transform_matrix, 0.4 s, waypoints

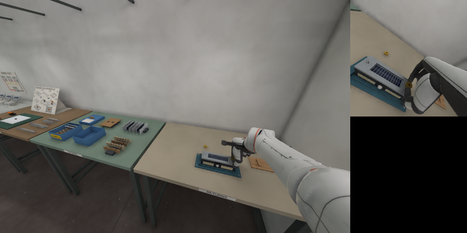R 551 -80 62, 4 0 -100, 98 -17 4, 8, tips 24 45 154, 25 86 157, 9 64 89, -14 61 80, -31 60 72. Base. Camera 31 170 576, 88 14 -45, 15 -99 0
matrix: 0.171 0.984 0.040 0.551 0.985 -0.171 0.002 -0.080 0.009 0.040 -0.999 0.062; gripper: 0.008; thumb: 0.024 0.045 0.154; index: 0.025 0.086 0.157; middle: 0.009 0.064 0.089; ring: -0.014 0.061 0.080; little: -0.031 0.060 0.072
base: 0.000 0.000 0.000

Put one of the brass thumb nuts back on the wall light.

matrix: 0.475 0.879 0.033 0.550 0.880 -0.475 -0.022 -0.080 -0.004 0.040 -0.999 0.062; gripper: 0.000; thumb: 0.025 0.049 0.153; index: 0.026 0.082 0.155; ring: -0.014 0.061 0.079; little: -0.030 0.060 0.072
